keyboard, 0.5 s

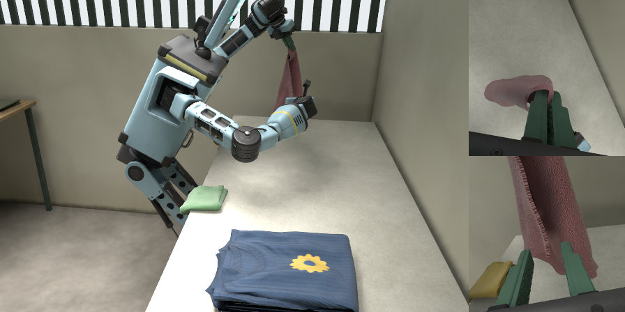R 256 486 1656, -7 15 99, 100 -1 7, 32. L 244 286 1742, 51 83 21, 67 -23 -71, 3. Base. Camera 1540, 0 41 91, 100 0 0

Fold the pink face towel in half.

R> a2 f7 w35 L> x2
